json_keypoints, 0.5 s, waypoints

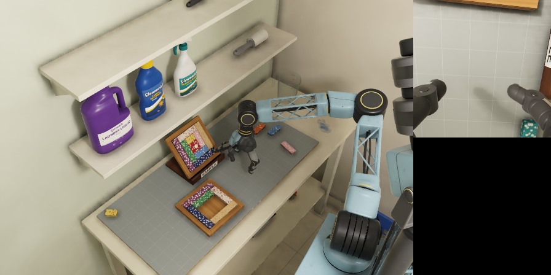R 615 -228 94, 1 11 -99, 99 -15 0, 81, tips 0 -60 176, 30 125 157, 0 45 178, -30 125 157. Base. Camera 25 853 1494, 41 -57 -71, -83 -56 -3
{"arm": {"points": [613.2, -240.9, 212.8, 564.8, -220.4, 93.7, 665.0, -235.7, 93.4], "thumb": [0.0, -60.1, 175.8], "index": [30.3, 124.8, 157.0], "middle": [0.0, 44.6, 178.2], "ring": [-30.3, 124.8, 157.0]}, "base": [0.0, 0.0, 0.000]}

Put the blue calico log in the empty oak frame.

{"arm": {"points": [610.6, -326.9, 212.8, 577.2, -308.6, 93.5, 648.1, -319.5, 93.6], "thumb": [0.0, -41.3, 175.8], "index": [30.3, 124.7, 157.1], "middle": [0.0, 31.2, 178.2], "ring": [-30.3, 124.7, 157.1]}, "base": [-0.1, 0.0, 0.000]}
